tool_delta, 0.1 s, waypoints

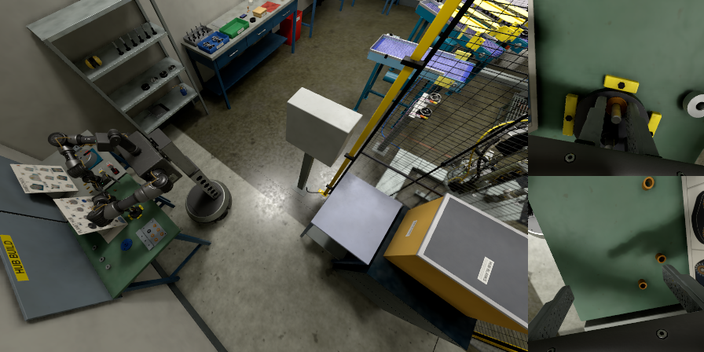R -1383 1269 554, 0 100 0, -65 0 -76, 110. L -1221 1361 383, 0 100 0, 64 0 77, 24. Base. Camera 2245, -8 90 43, 100 9 0

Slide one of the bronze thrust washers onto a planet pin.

R500500500 L500500501499500500510 B500500500
